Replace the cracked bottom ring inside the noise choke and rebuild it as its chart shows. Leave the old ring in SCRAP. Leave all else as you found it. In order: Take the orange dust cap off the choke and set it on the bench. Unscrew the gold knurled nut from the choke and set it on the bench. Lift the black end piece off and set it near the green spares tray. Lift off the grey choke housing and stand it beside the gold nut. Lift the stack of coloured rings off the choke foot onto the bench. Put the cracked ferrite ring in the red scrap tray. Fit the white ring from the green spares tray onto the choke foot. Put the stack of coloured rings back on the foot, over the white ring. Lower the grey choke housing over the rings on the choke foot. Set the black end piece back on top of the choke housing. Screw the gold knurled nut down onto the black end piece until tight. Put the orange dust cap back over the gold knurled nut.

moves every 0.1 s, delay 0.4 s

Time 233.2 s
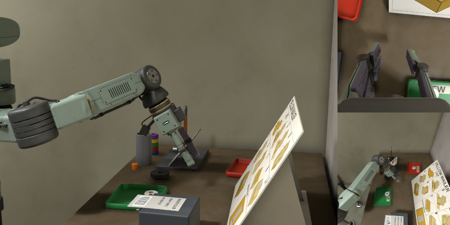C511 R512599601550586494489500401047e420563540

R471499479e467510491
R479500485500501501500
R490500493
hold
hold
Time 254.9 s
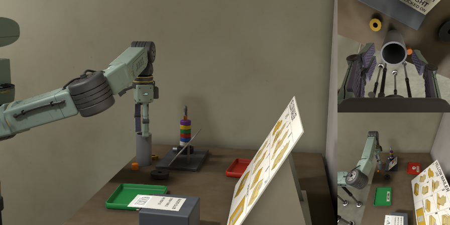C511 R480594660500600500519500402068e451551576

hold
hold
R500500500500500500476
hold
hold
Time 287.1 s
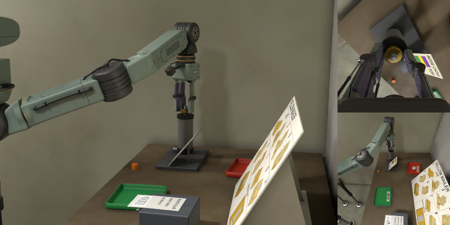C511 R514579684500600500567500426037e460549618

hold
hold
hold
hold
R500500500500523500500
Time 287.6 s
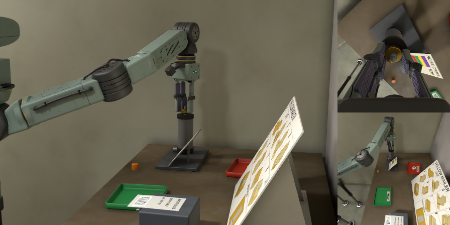C511 R514579684500600500567500426030e460549618

R500500500500546500500
R500500500500555500500
R500500501500556500500
R500500501500556500500
R500500501500555500500
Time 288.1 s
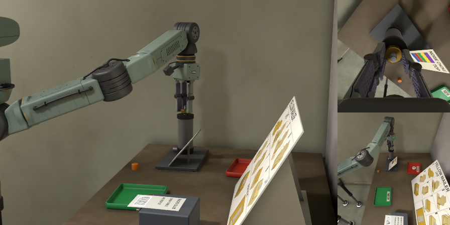C511 R514579684500600500548500412030e460549618

R501500500500555500500
R501500500500555500500
R501500500500556500500
R501500500500556500500
R501500500500556500500
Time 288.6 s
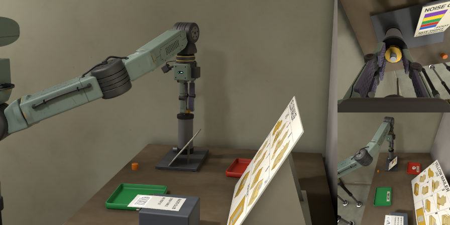C511 R514579684500600500449500414030e460547618

R501500500499556500500
R501500500499555500500
R501500499500556500500
R501500499500557499500
R501500499500556500500
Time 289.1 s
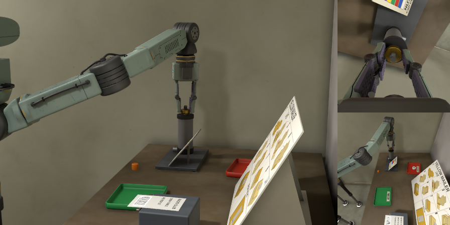C511 R514579684500600500400500501030e459545617

R500500499500556500500
R500500499500556500500
R500500499500555500500
R500500499500556500500
R500500499500556500500
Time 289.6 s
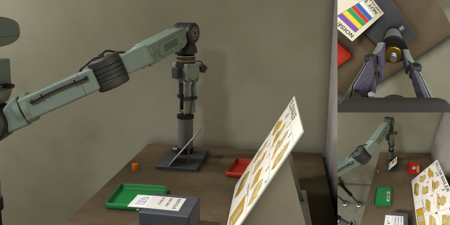C511 R514579684500600500451500587030e458542618

R500500499500556500500
R500500499500556500500
R499500499500555500500
R499500500500555500500
R499500500500555500500
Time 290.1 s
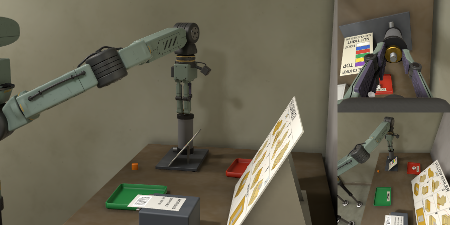C511 R515579684500600500551500586030e456539618

R499500500500556500500
R499500500500551500511
R500500500500532500500
R500500500500513500500
hold
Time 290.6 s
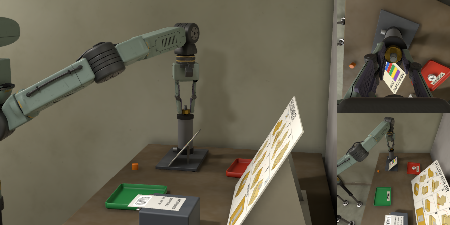C511 R515579684500600500600500499030e455536618

R500500500500496500500
R500500500500476500500
R500500500500456500500
R500500500500446500500
R500500500500445500500
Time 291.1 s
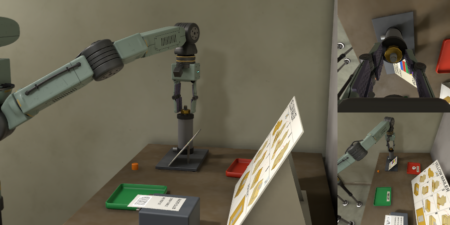C511 R515579684500600500592500461041e454534619

R500500500500444500500
R500500500500443500500
R500500500500444500500
R500500500500444500500
R500500500500445500500
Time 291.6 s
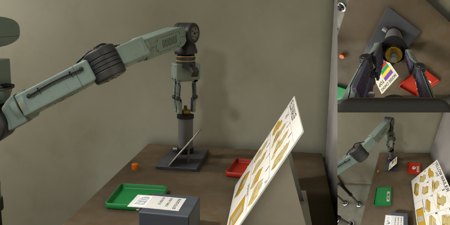C511 R514579684500600500590500544041e455537618

R500500500500444500500
R500500500500444500500
R500500500500446500500
R500500501500446500500
R500501500500444500500
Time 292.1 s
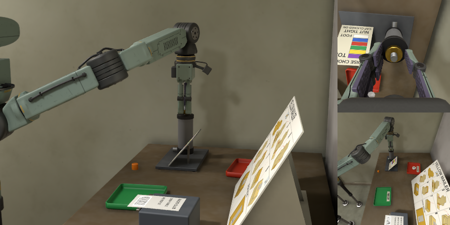C511 R514579684500600500506500600041e457540617

R500500500500444500500
R500500500500444500500
R500500500500444500500
R500501500500445500500
R500500500500444500500
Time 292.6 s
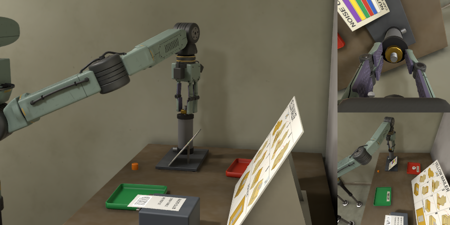C511 R514579684500600500417500556041e458543618

R499500500500444500500
R500500500500444500500
R500500500500444500500
R500500500500444500500
R500500500500444500500
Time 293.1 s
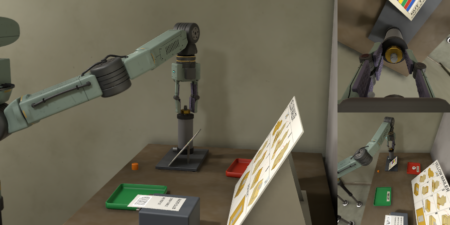C511 R514579684500600500410500457041e459546618

R500500500500444500500
R500500500500444500500
R500500500500445500500
R500500500500448500500
R500500500500467500500
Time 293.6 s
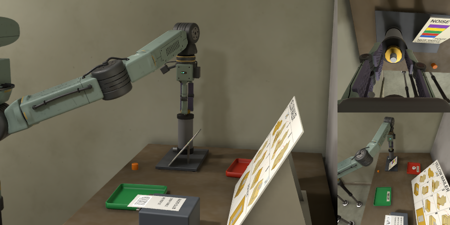C511 R514579684500600500493500400041e460548618

R500500500500489500500
hold
R500500500500500499480
hold
R500500500
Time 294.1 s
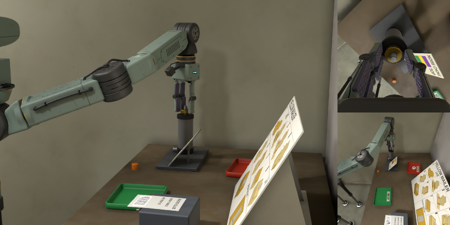C511 R514579684500600500567500426041e460549618

hold
hold
hold
hold
hold
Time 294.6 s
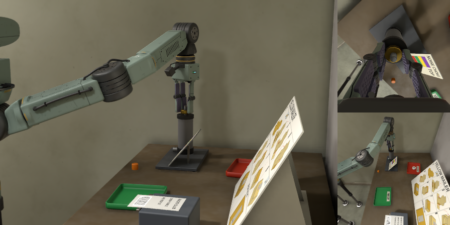C511 R514579684501600500567500426031e460549618

hold
hold
R500500500500523501500
R500500500500546501500
R500500500500556500500
